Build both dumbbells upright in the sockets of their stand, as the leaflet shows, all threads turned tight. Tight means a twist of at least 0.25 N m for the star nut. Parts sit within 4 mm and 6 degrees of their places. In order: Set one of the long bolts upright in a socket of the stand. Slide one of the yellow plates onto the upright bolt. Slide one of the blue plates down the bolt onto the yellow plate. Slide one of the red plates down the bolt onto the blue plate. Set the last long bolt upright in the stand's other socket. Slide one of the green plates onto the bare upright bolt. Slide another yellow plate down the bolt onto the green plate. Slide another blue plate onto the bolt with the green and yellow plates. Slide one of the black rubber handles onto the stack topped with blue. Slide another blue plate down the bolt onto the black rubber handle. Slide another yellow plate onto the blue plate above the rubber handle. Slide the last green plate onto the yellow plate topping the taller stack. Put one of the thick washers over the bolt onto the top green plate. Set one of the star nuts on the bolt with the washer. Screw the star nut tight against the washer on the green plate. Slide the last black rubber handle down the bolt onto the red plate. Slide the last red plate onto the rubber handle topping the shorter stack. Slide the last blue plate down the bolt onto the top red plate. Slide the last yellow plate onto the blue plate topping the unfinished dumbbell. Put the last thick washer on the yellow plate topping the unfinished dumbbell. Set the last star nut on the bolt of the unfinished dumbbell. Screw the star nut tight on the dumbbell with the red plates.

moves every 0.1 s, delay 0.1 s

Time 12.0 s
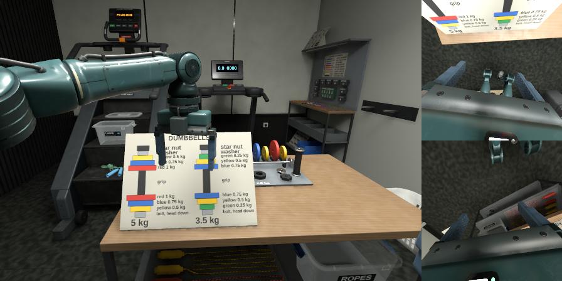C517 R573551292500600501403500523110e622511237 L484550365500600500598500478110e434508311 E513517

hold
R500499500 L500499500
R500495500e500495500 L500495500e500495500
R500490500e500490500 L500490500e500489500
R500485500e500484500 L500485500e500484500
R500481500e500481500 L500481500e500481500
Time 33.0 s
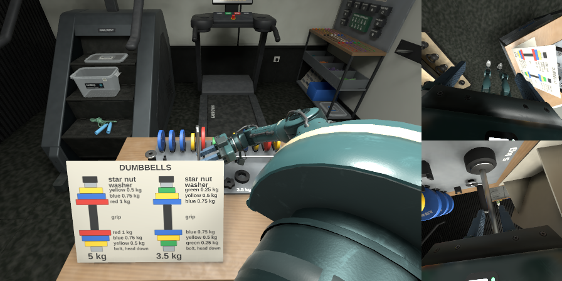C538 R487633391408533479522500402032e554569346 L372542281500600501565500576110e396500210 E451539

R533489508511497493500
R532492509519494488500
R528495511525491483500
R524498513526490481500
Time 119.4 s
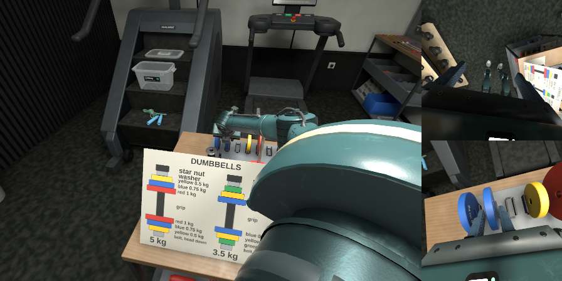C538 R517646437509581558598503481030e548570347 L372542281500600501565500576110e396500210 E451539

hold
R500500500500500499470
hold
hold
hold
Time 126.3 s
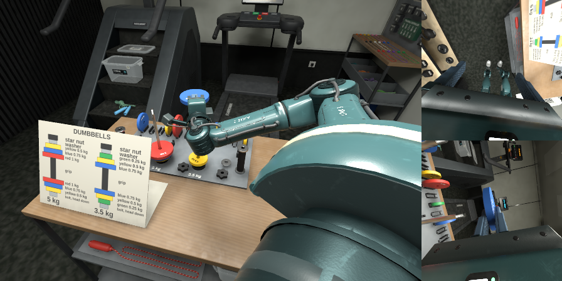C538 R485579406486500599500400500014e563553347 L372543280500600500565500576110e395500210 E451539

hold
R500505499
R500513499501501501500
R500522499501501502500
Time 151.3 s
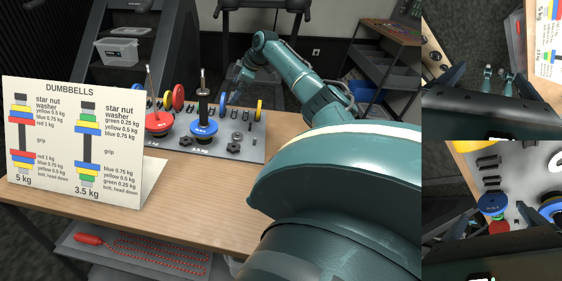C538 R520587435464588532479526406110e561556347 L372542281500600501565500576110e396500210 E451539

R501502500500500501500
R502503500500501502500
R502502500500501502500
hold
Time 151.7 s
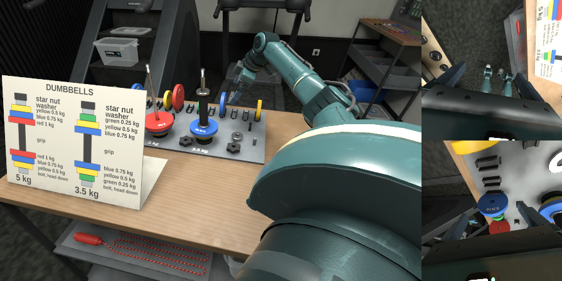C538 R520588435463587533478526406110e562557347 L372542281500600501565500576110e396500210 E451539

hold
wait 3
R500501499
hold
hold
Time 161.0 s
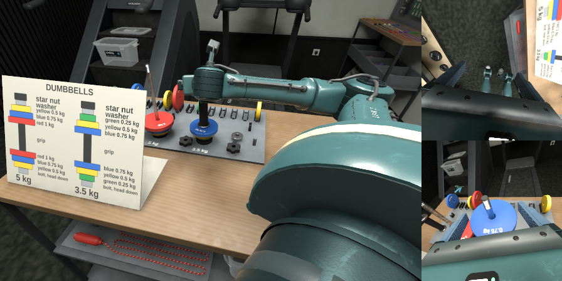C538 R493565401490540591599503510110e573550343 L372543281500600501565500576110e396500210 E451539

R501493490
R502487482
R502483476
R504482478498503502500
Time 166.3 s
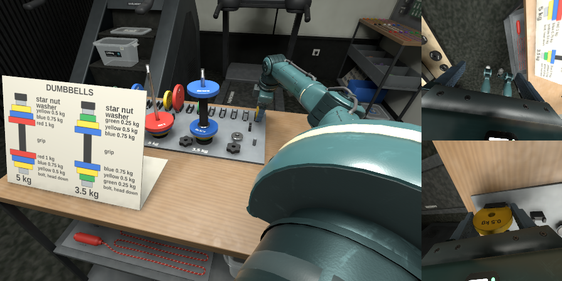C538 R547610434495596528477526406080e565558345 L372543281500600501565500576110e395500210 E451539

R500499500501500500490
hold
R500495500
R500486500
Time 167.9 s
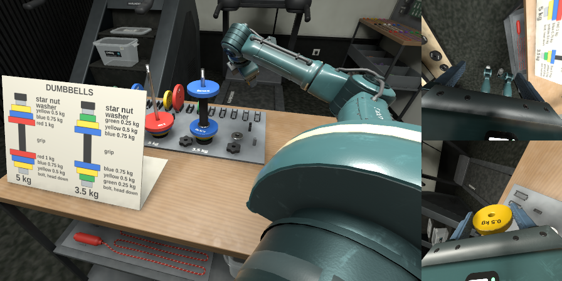C538 R528566427526563573551556434080e573549343 L372543281500600500565500576110e395500210 E451539

R464470482513479479500
R463472481512479479500
R463475479512479479500
R463477476513479479500
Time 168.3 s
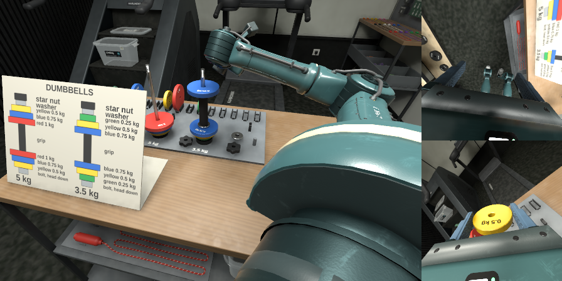C538 R513553419517541590583544464080e572549343 L372543281500600500565500576110e395500210 E451539

R465480473514480479500
R467483471514482479500
R472489472513484481500
R480494477511488484500
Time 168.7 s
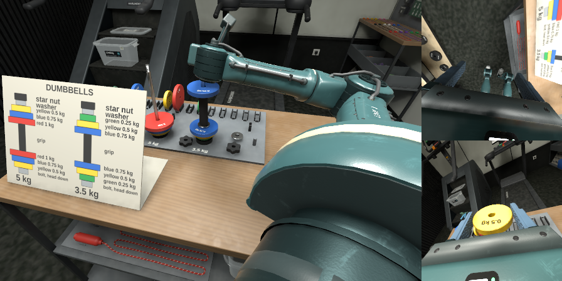C538 R499545408500519598598519497080e572549343 L372543281500600500565500576110e395500210 E451539

R489497485508493490500
R495499493504497496500
hold
hold
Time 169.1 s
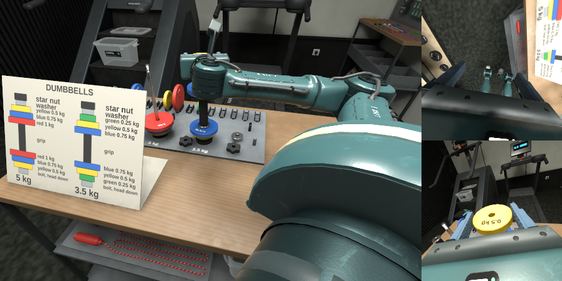C538 R493544401490508599599503510080e573549343 L372543281500600500565500576110e396500210 E451539

hold
R500501499
R500503499
R500504499
R500504500
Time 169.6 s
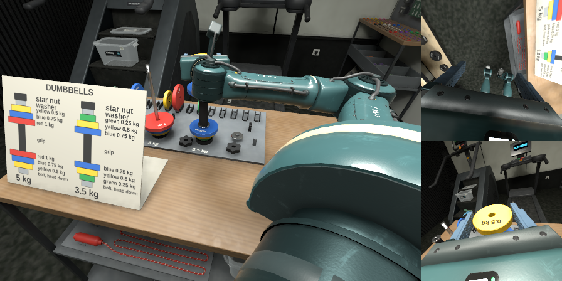C538 R493545401490508599600503510080e573549343 L372543281500600500565500576110e395500210 E451539

R500505500
R500505499
R500505499
R500504499
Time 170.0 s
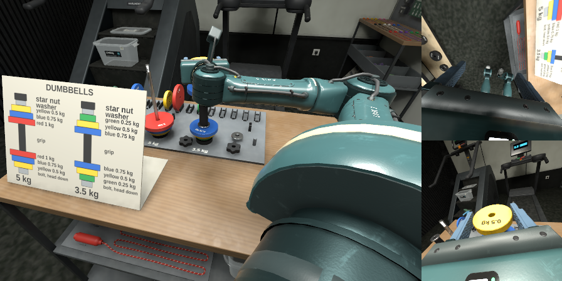C538 R493547401490508599599503510080e573549343 L372543280500600500565500576110e395500210 E451539

R500504500
R500504500
R500504500
R500504500
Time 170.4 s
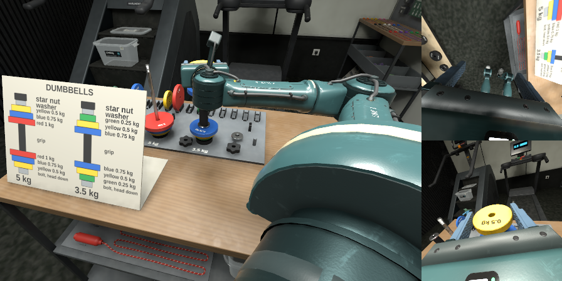C538 R493549401490508599599503510080e573550343 L372543280500600500565500576110e395500210 E451539

hold
hold
R500499499
hold
hold
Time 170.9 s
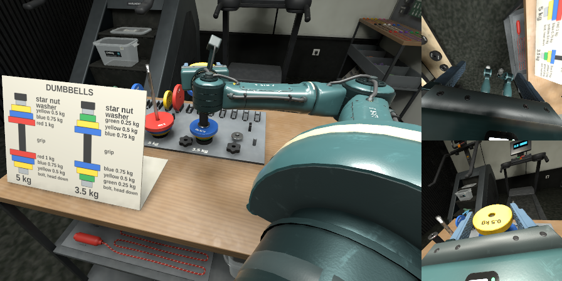C538 R493551401490508599599503510080e573550343 L372543280500600500565500576110e395500210 E451539

hold
R500504500
R500511500
R500518500
R500521500
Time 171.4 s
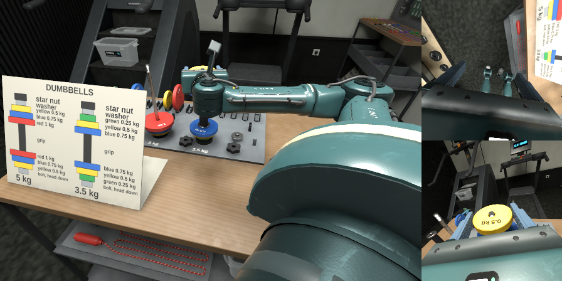C538 R493554401490508599599503510080e573550343 L372543281500600500565500576110e395500210 E451539

R500519500
R500513500
R500505499
hold
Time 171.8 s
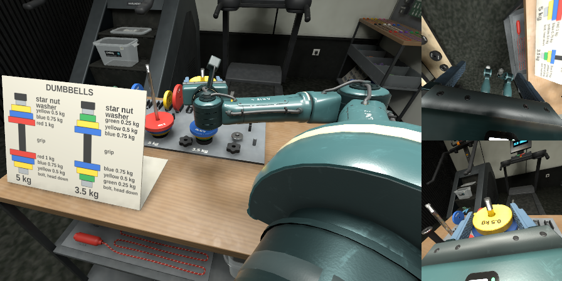C538 R492561401490508599600503510080e573552342 L372543281500600500565500576110e395500210 E451539

R500499500
hold
R500500500500500500513
hold
hold
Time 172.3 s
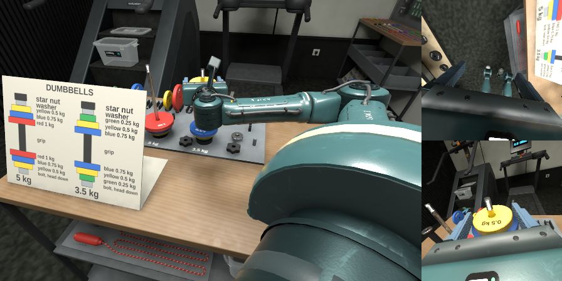C538 R492561401490508599600503509090e573552342 L372543281500600501565500576110e395500210 E451539

hold
hold
hold
R500500498
R501498491
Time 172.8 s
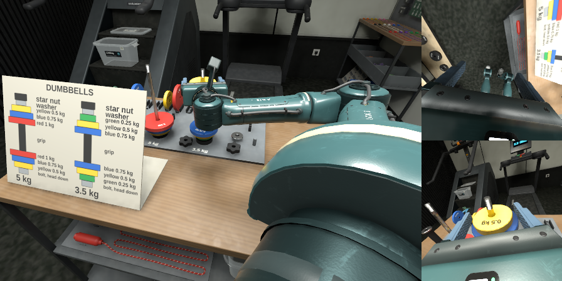C538 R492561401490508599600503509093e573552342 L372543281500600501565500576110e395500210 E451539

R502495482
R502493474499500499500
R500495469497500497500
R495505469491500493500
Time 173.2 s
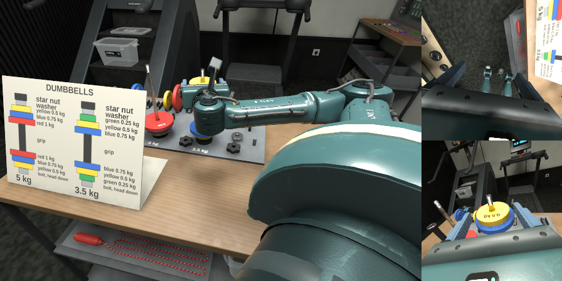C538 R493559393490509599600502510093e574551342 L372543281500600501565500576110e395500210 E451539

R492518474485499489500
R498528485484498485500
R509534495485497484500
R524536506489495485500
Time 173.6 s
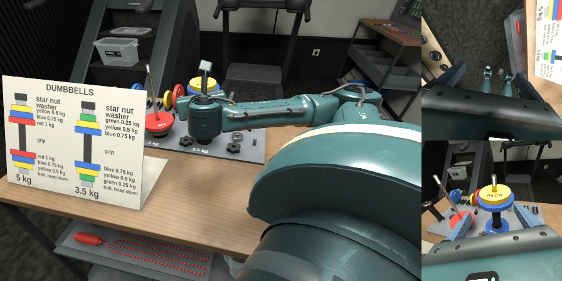C538 R492568384491529595598487513093e571554343 L372543281500600501565500576110e396500210 E451539

R534535515492494486500
R540532520495493488500
R542529522496493490500
R544525524497493492500e522457477
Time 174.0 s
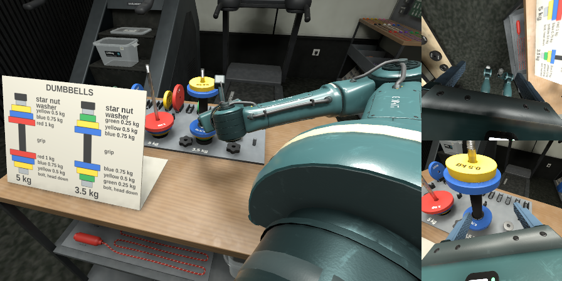C538 R506582390490540591592470524093e582540337 L372543281500600501565500576110e395500210 E451539

R545523524498493493500
R546521524498493493500
R546521524498492493500
R547518524497492493500
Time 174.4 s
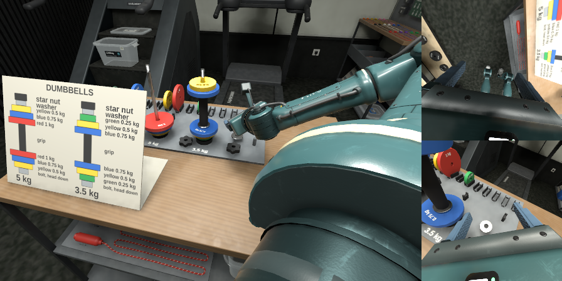C538 R524591401485544589586461534093e588525329 L372543281500600501565500576110e395500210 E451539

R548517522497493493500
R549515521496493493500
R549514520496493493500
R551511519494493493500
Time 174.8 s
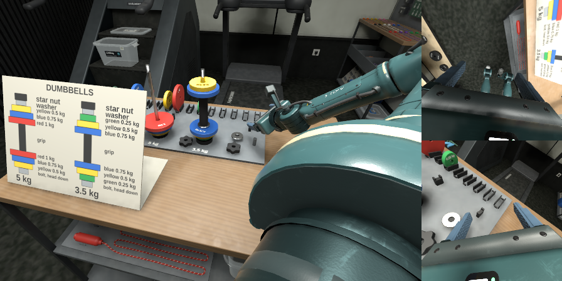C538 R544598411481550585577454545093e590518325 L372543281500600501565500576110e395500210 E451539

R552510517493493493500
R554508514491493492500
R555507510489493491500
R557503505487494489500
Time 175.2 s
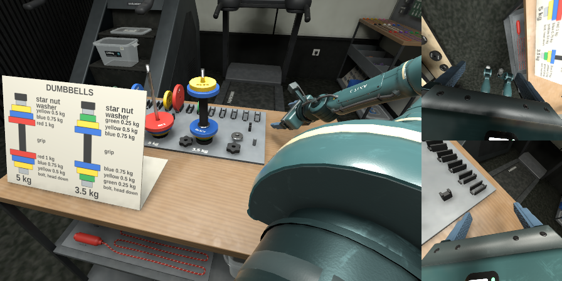C538 R566602417478561576566452557093e593519321 L372543281500600501565500576110e395500210 E451539

R557499501485495488500
R557494494481496487500e492489506
R556490488478496486500
R551485481476498485500
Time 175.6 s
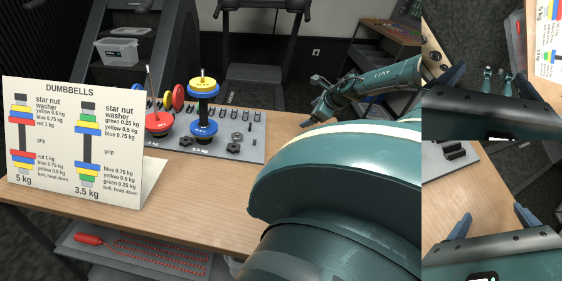C538 R590601417486580558553457573093e594519320 L372543281500600501565500576110e395500210 E451539

R544482476476499485500
R533484478480500487500
R522489484486500491500
R511495491493500495500
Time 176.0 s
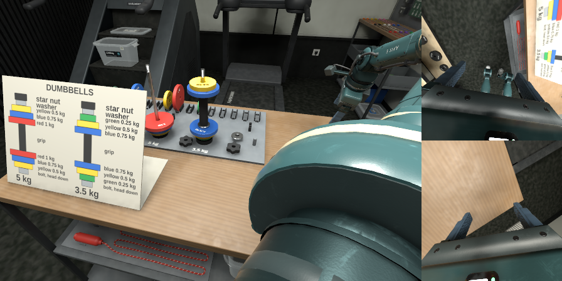C538 R607595409502595531545471585093e589514324 L372543281500600501565500576110e396500210 E451539

hold
hold
hold
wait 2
B507505500
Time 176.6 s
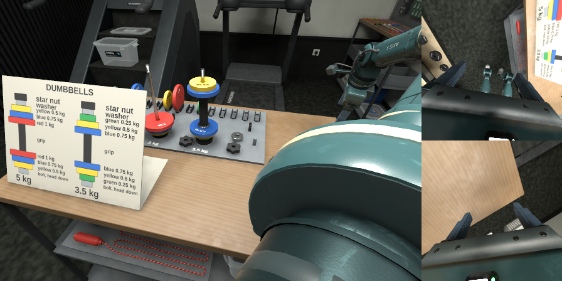C538 R609594407505596528544473586093e588513325 L372543281500600501565500576110e396500210 E451539

B518512500
B531521500
B541527500
B547530499
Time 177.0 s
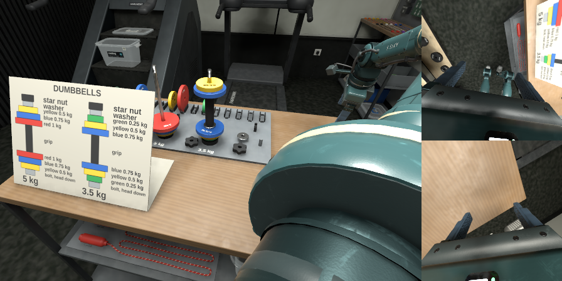C538 R609594407505596528544473586093e587513325 L372542281500600501565500576110e395500210 E451539

B547530499
B542528500
B533522500
B521514500
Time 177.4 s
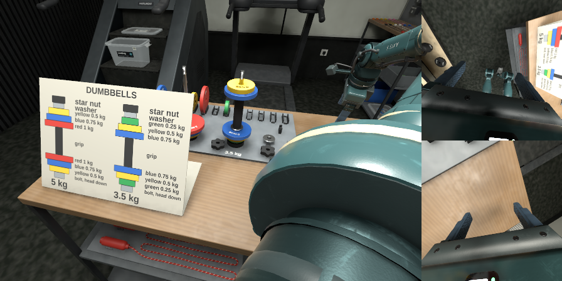C538 R609594407505596528544473586093e588513324 L372543280500600500565500576110e396500210 E451539

B510506501
R502501500 B510503509
B521506523
B537511537
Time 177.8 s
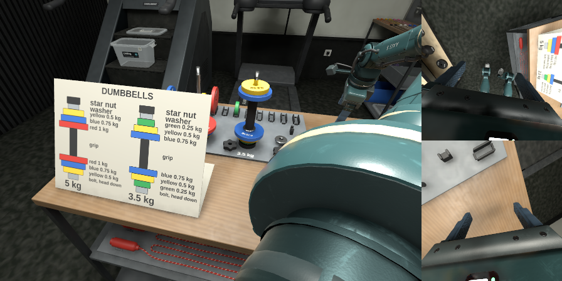C538 R609594407505596528544473586093e587513325 L371542281500600501565500576110e395500211 E451539

B549516548
B555518553
B554518552
B548515545
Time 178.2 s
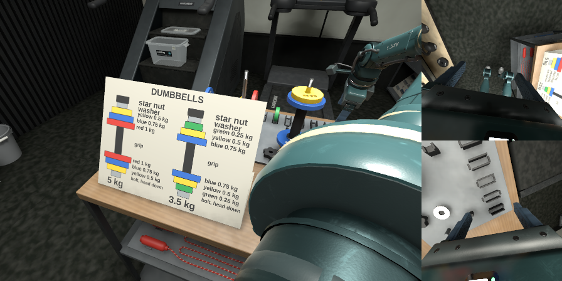C538 R609594407505596528544473586093e588513324 L371543280500600501565500576110e395500210 E451539

B536511535
B521506521
hold
R502500499500500501500
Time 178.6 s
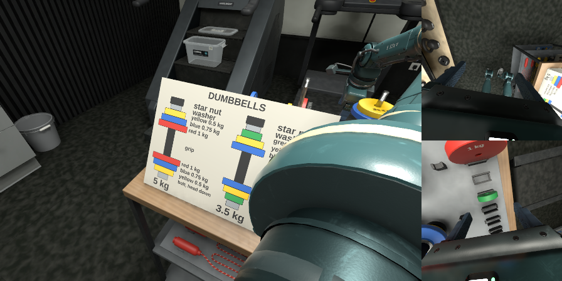C538 R609594407505596527544473586093e588513324 L372543281500600500565499576110e396500210 E451539

hold
hold
hold
hold
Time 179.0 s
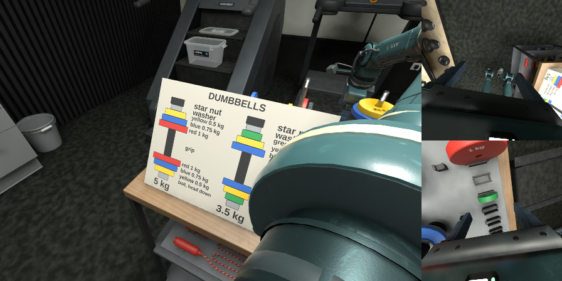C538 R609594407505596527544474586093e588513325 L372543281500600501565500576110e395500210 E451539

hold
E492498
E470489
E439476
E414465
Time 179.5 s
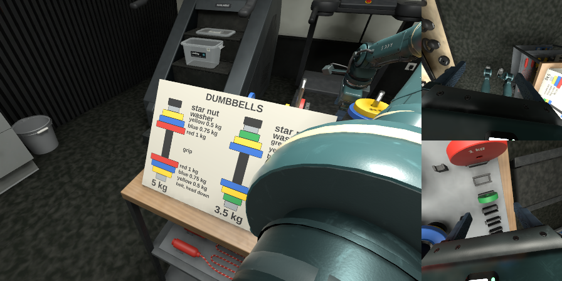C538 R603594410504596527541474587093e585513327 L370543276500600501563500578110e396500207 E449538

E408462
E425469
hold
hold
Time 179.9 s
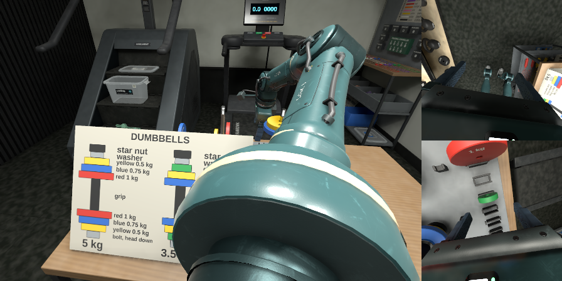C529 R535597434494596527509474596093e546516349 L362546228500600500532500595110e410503172 E429530

hold
hold
hold
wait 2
R496502497499499501500
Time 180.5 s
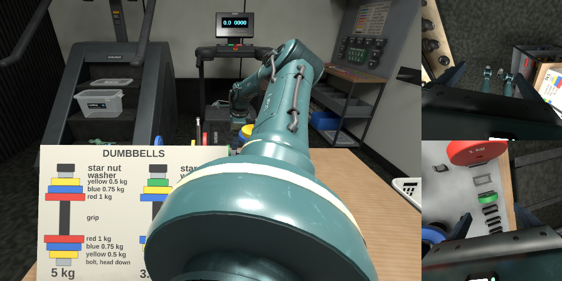C528 R520598435492596527502474596093e537517352 L362546218500600500525500597110e415504165 E425528

R493505495499499502500
R495504496
R498501498500500501500
hold
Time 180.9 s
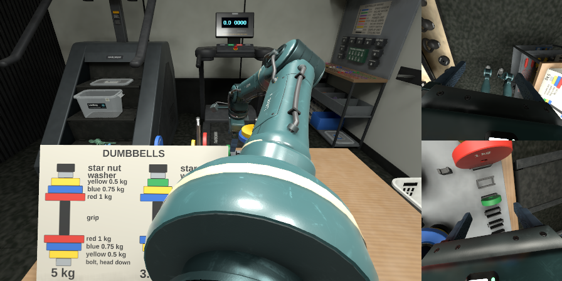C528 R518599434490596526502474597093e538517352 L362546218500600500525500597110e415504165 E425528

R500500500
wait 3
R501501501
hold
hold
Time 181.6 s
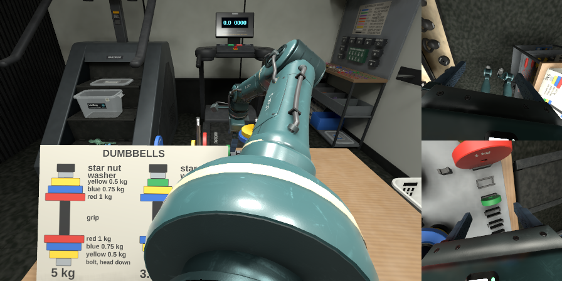C528 R518599434490596526502474597093e538517352 L362546218500600500525500597110e415504165 E425528

hold
hold
Re494496501
R500499500e488492501
Re486491502
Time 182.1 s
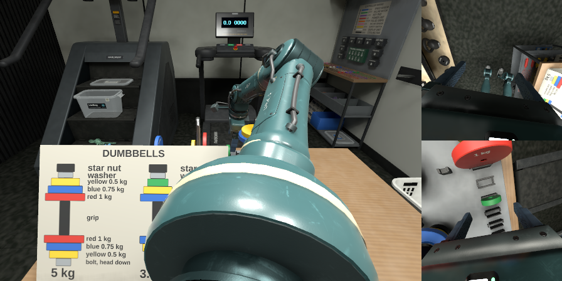C528 R518600434490596525502475597093e537517352 L362546218500600500525500597110e415504165 E425528

Re486492502
Re485493502
Re484494502
Re486495502
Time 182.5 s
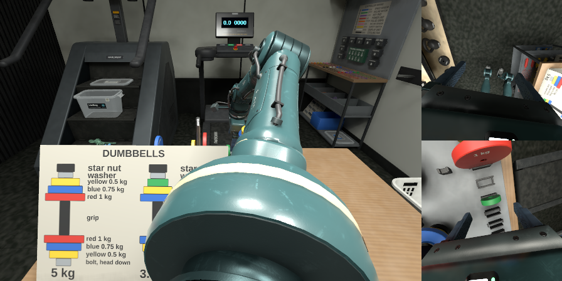C528 R518599434490596526502474597093e531513353 L362546218500600500525500597110e415503165 E425528

R500499500
hold
hold
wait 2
R501500499e494498501
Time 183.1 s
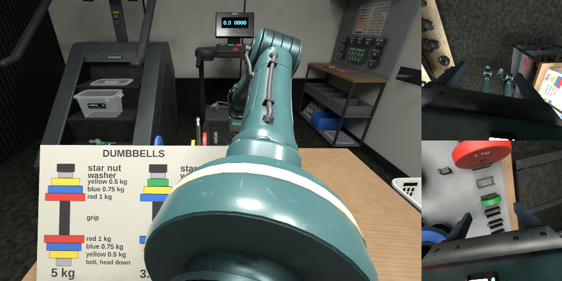C528 R518599434490596526502474597093e527512353 L362547218500600500525500597110e415504165 E425528

R501500499499500500500e488497501
Re483497502
Re481497502
R499500501501500500500e481498502
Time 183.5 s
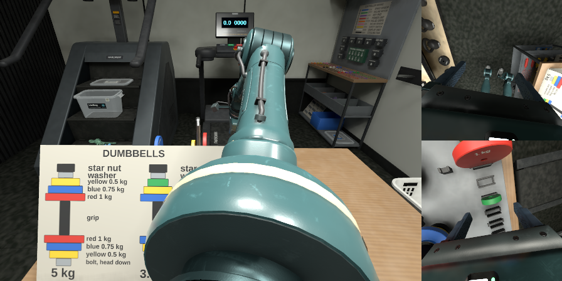C528 R519599434490596525502475597093e523511354 L362547218500600500525500597110e415504165 E425528

R499499502e484499502
Re489500501
hold
hold
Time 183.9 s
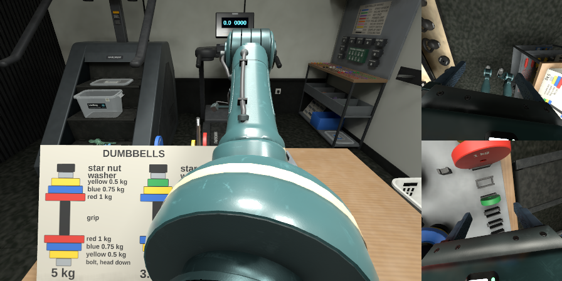C528 R518599434490596525502475597093e517510355 L362547218500600500525500597110e415504165 E425528

hold
R499506501500500500478
R498514503
R498521504
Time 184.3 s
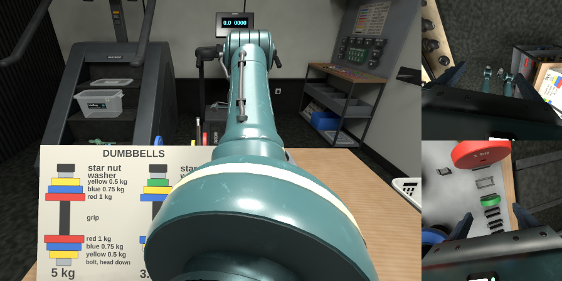C528 R518601435489596525502475597084e516511355 L362547218500600500525500597110e415504165 E425528

R498524505
R498524506
R498523506
R498519505
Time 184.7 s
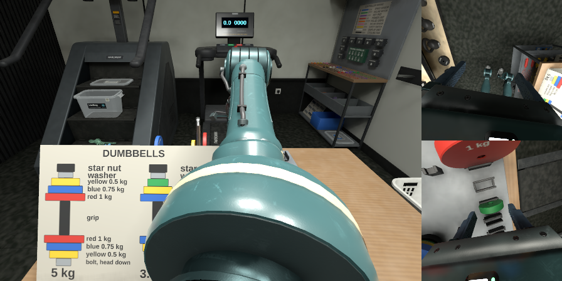C528 R517610437490596525502475597071e517518358 L362546218500600500525500597110e415504165 E425528

R499515504
R500508503
hold
R499500500
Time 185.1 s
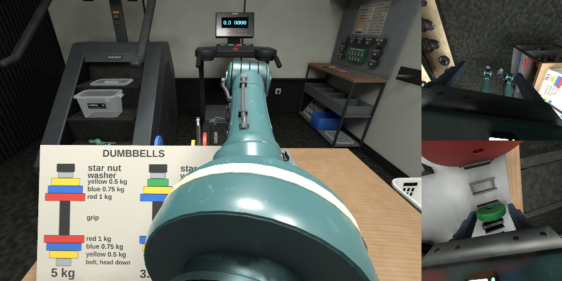C528 R517616438489596525502475597071e518524360 L362546218500600500525500597110e415504165 E425528

hold
R500500500500500500460
R500500500500500500460
R500500500500500500460
